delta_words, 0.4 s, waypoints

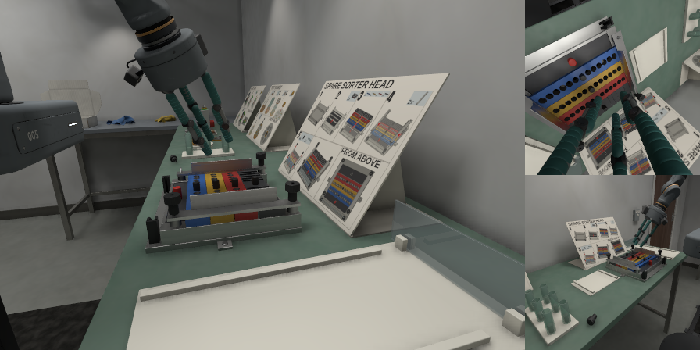R -101 97 564, 27 86 43, -51 -25 82, 42. Base. Camera 248, -1 30 96, 100 2 0

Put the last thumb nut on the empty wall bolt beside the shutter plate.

R left 88 away 128 tipnear 7 tipleft 5
